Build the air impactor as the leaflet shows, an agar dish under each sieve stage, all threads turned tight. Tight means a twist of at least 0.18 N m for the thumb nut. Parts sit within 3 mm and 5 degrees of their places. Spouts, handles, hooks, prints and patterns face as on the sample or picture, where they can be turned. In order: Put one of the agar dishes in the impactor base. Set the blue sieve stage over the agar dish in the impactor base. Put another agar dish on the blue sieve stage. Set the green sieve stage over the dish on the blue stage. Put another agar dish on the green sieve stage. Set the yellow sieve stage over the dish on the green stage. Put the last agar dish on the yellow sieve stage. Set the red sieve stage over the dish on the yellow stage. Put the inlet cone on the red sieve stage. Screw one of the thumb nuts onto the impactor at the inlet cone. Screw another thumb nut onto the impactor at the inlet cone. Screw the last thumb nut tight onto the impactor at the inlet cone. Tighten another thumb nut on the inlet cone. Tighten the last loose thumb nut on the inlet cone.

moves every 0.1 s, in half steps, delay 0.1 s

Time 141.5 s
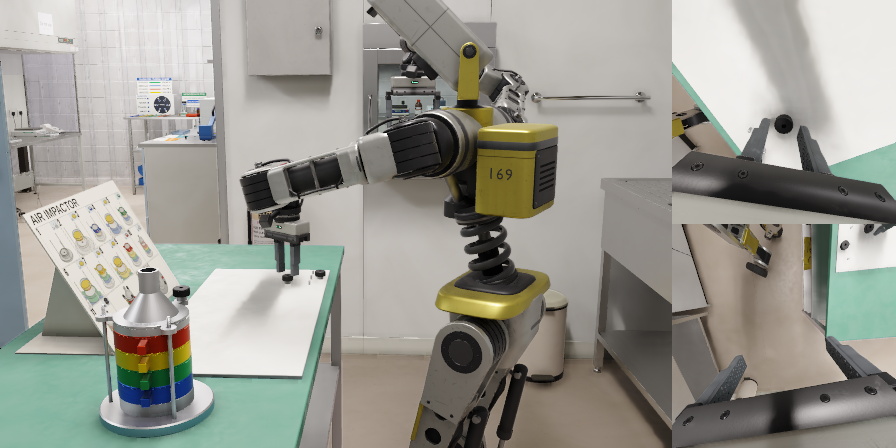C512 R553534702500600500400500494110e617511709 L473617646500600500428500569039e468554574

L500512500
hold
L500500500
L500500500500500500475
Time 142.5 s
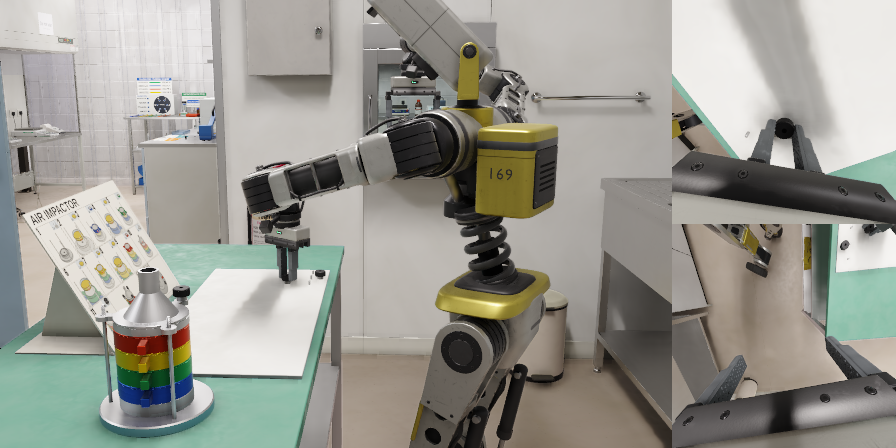C512 R553534702500600500400500494110e617511709 L473619646500600500428500569024e469554574

L496452483500494500500
L490442453500486500500
L484448422500478500500
L480454402500482500500
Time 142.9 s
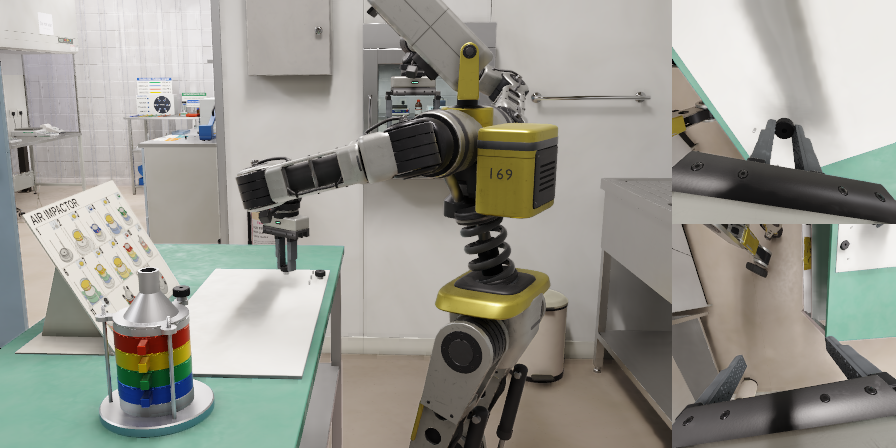C512 R553534702500600500400500494110e617511709 L472609639500600500423500563024e464550564

L479458397498492499500
L480460395498494499500
L480462395498492499500
L480462395498490499500
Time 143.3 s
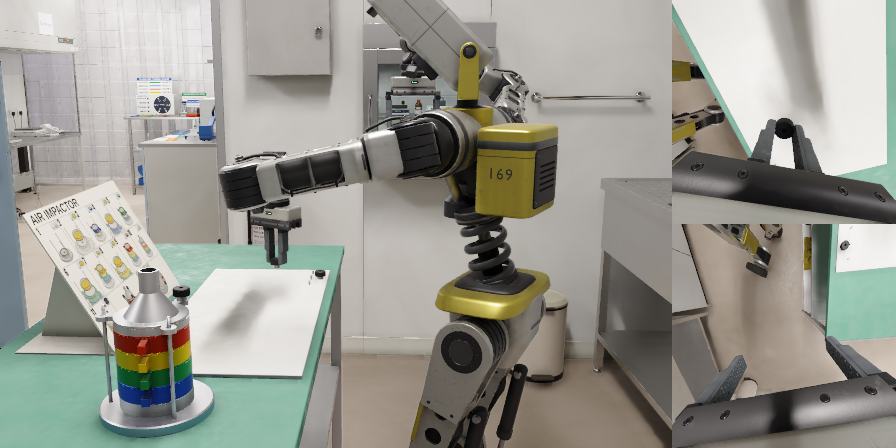C512 R553534702500600500400500494110e617511709 L468601620500600501418499558024e462546547

L479460397498486499500
L479460397498482499500
L479462397498478499500
L478462396500474500500
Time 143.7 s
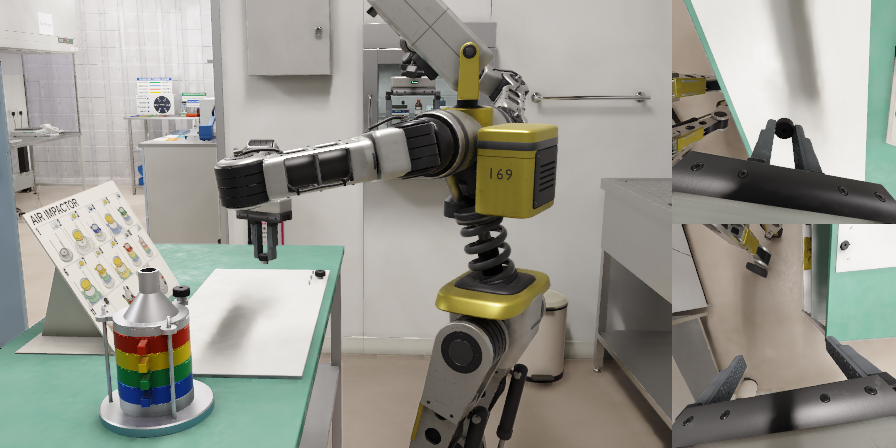C512 R553534702500600500400500494110e617511709 L464593597500600500413500549024e465541525

L479462397500472500500
L479460397498468499500
L479460397498466499500
L479462397499464502500
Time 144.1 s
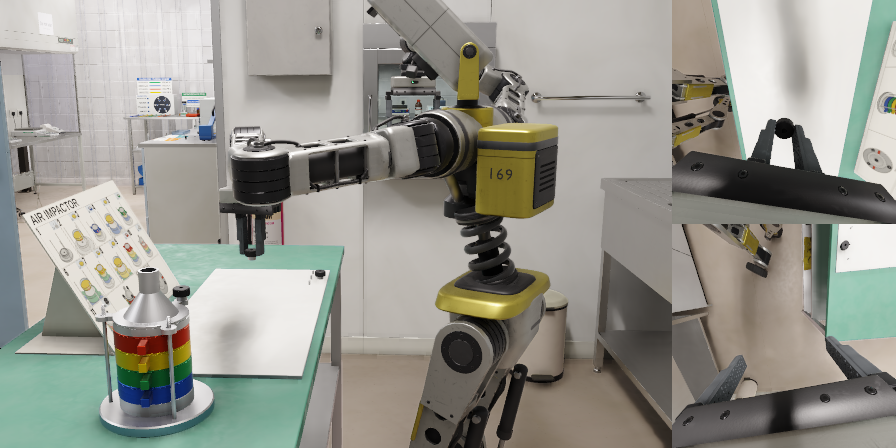C512 R553534702500600500400500494110e617511709 L460584575500600501404500529024e475536504

L479462397499462502500
L481462398498458499500
L479460397498458499500
L479460397500458500500
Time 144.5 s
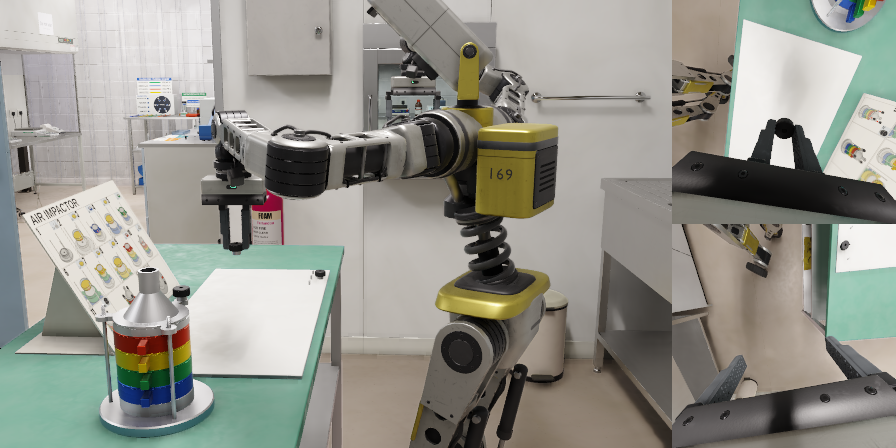C512 R553534702500600500400500494110e617511709 L455576552500600500400500501024e489531489

L479460397500456500500e556494464
L479462397498456499500
L479464397498456499500
L479468397499454502500
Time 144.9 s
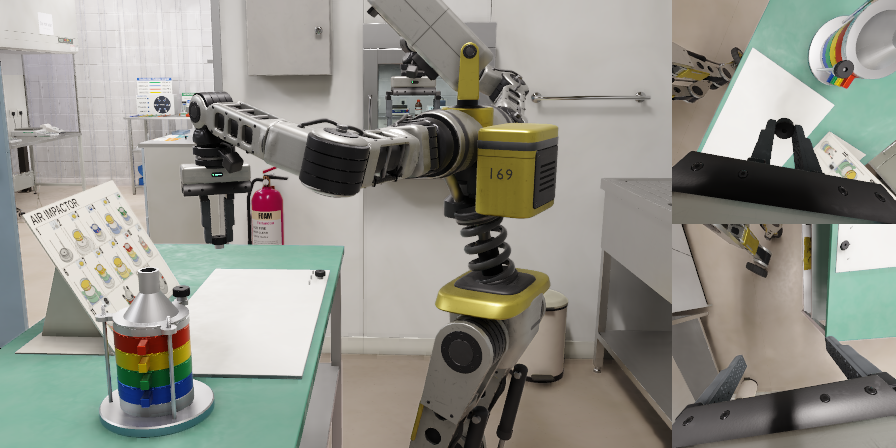C512 R553534702500600500400500494110e617511709 L451566527501600501406501465024e504528480

L479474394499452502500
L479484391497448500500e532476490
L479492391498444499500e529462493
L477496390499442502500e518466497
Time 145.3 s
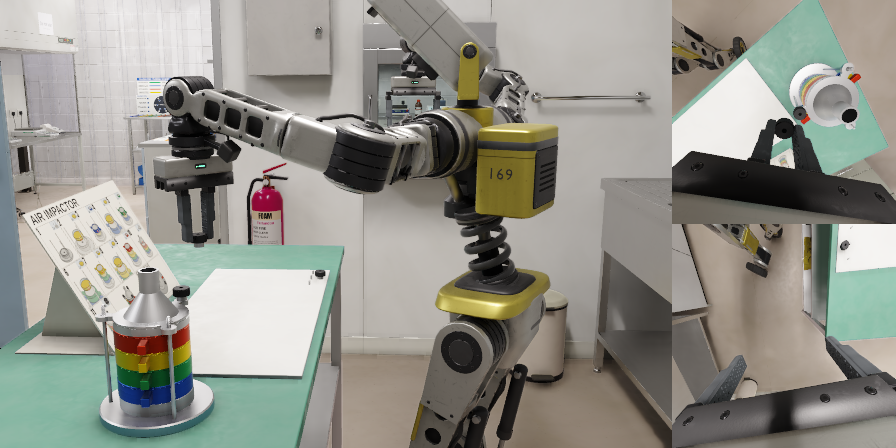C512 R553534702500600500400500494110e617511709 L446561504501600500426501433024e512524478

L477500393499444502500
L479506400499448502500
L482512412497456500500
L488524443497472500500
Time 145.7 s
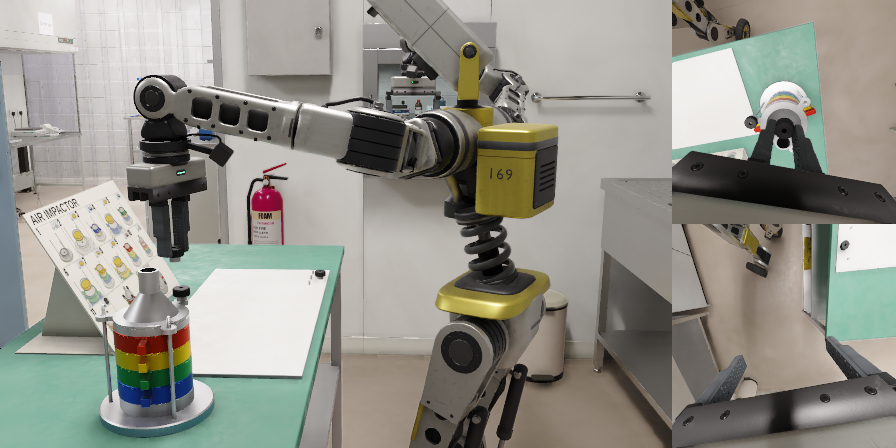C512 R553534702500600500400500494110e617511709 L443561483500600501455501411024e513521478

L493536474500488500500
L496542492
L500538497
L500524500
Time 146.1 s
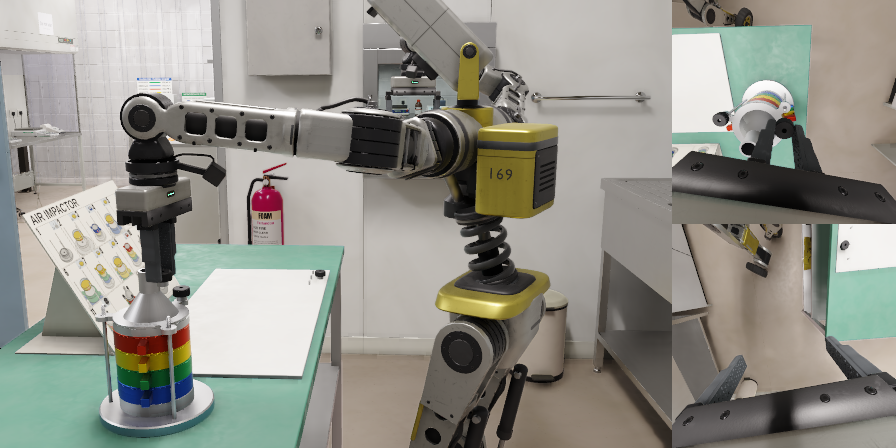C512 R553534702500600500400500494110e617511709 L441568475500600501468501405024e512521478

hold
hold
hold
hold
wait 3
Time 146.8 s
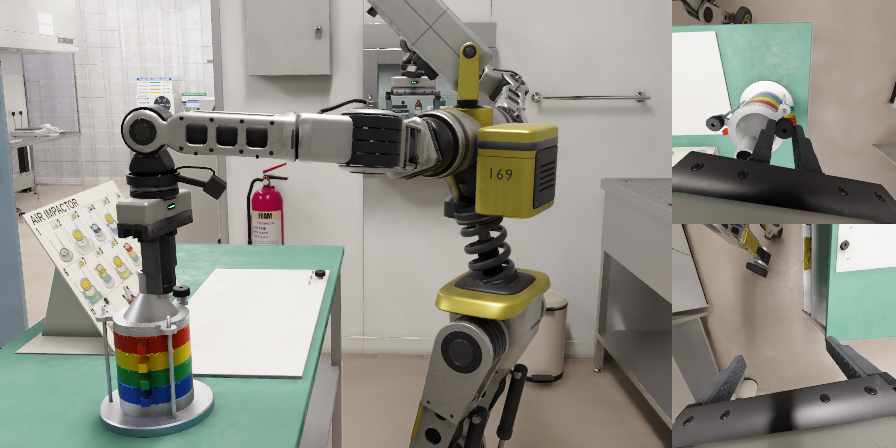C512 R553534702500600500400500494110e617511709 L441571475500600500467501406024e513521478

hold
L506516499
L508530499
L508530499
L504524498
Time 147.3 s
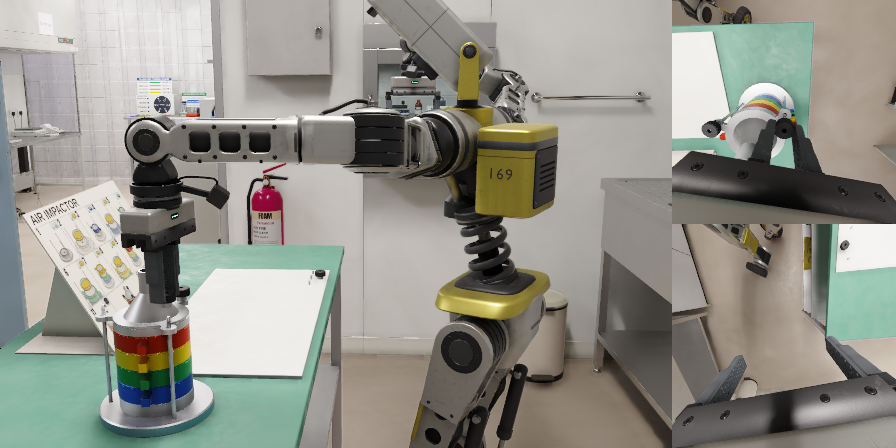C512 R553534702500600500400500494110e617511709 L442576475500600501467501406024e514521477

L503520500
L500518500
L500516500
L500518500
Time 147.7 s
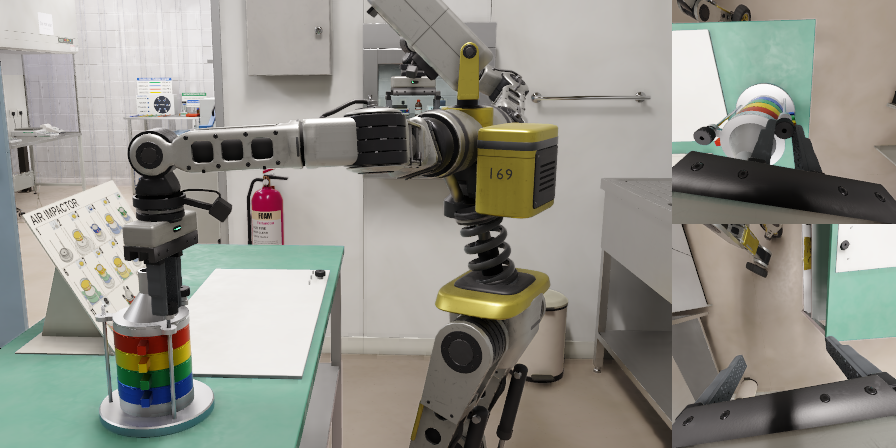C512 R553534702500600500400500494110e617511709 L442579475500600500467500405024e514521477

L500512500
hold
hold
L502502501500546500500e501508498
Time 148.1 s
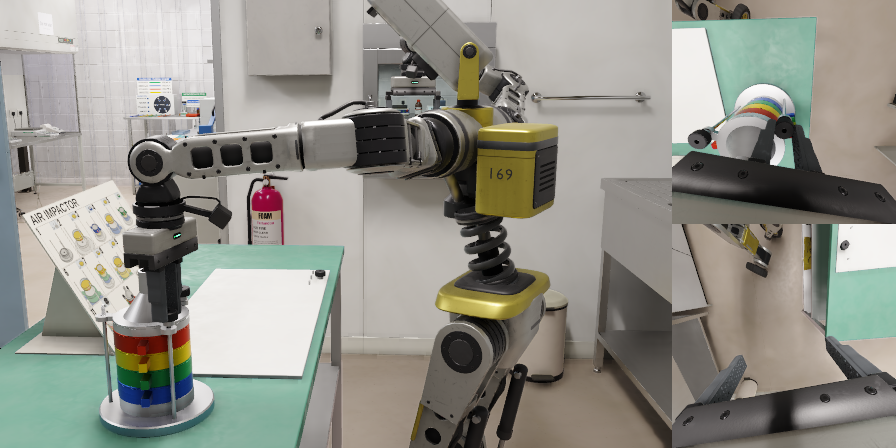C512 R553534702500600500400500494110e617511709 L442581475500600501467500406024e514521477

L502502501500592500500
L503502500500610500500
L503502500500612500500e501506498
L503502500500612500500
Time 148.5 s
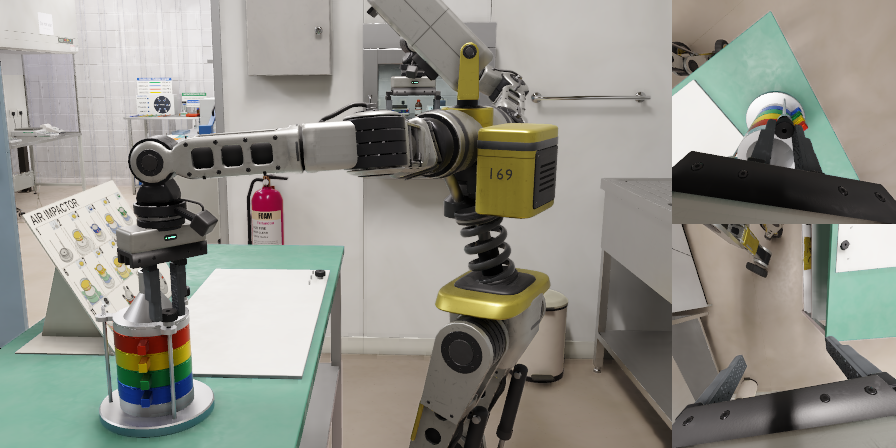C512 R553534702500600500400500494110e617511709 L442581475500600500418500443024e514522477

L503502500500612500500
L501502498501612498500
L501502498501612498500e501510498
L501502498501612498500
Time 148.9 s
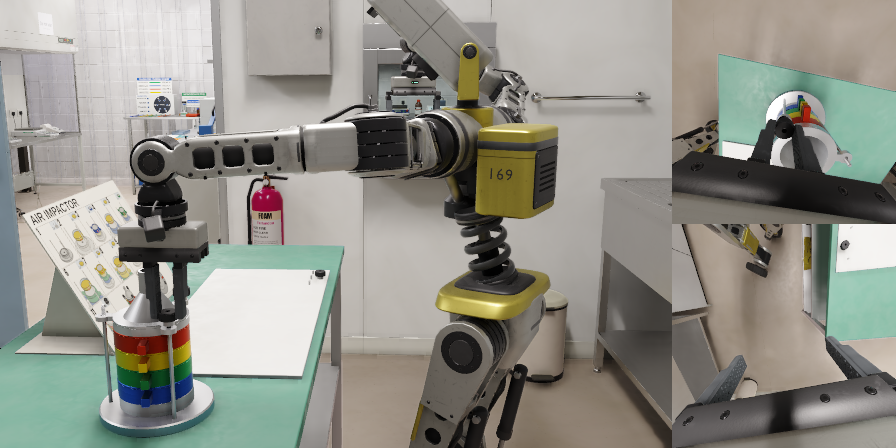C512 R553534702500600500400500494110e617511709 L443581475500600500402500522024e515522477

L501502498501612498500
L500502497501612498500
L500502497501610498500e497506500
L500502497501610498500
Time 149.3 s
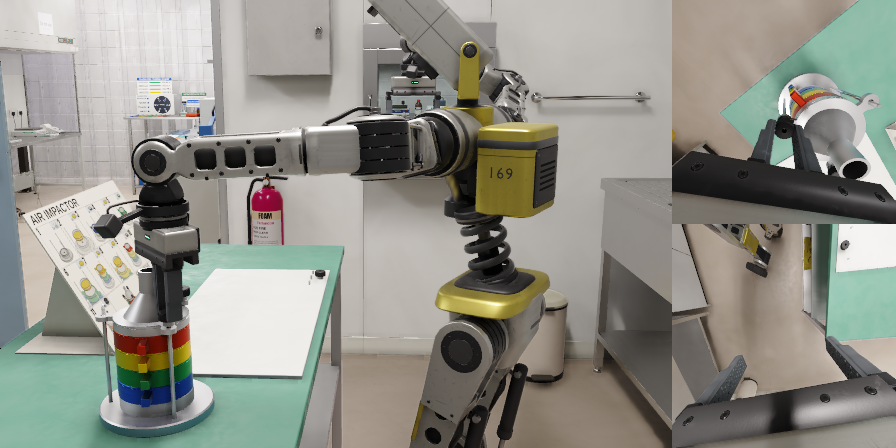C512 R553534702500600500400500494110e617511710 L443581475499600500450500587024e515523477

L498502499501612498500
L498502499501612498500
L498502499501610498500e494504501
L497502500501610498500
